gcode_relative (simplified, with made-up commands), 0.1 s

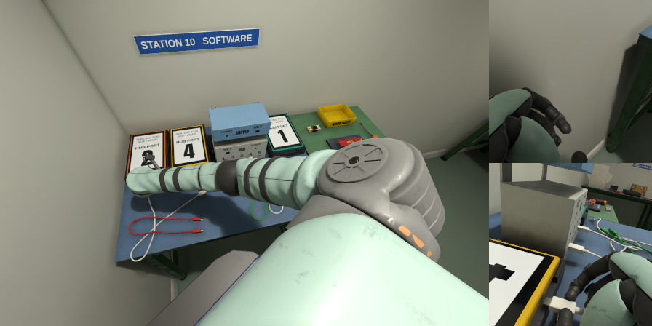R 495 -214 28, 40 -42 -82, -62 -78 9, 3, tips 14 28 90, 16 48 92, 6 38 53. L 174 173 7, 19 -58 -80, -69 -66 31, 14, tips 14 -21 90, 14 -58 91, 5 -37 62. Base. Head -44 51. Camera 67 -52 658, 42 -43 -80, -69 -72 3

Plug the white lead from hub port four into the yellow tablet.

T1 G91 G1 X-0.4 Y-0.6 Z-0.2 A0.0 B0.0 C0.0 S0.0
T2 G91 G1 X0.0 Y0.0 Z0.0 A0.0 B0.0 C0.0 S14.0
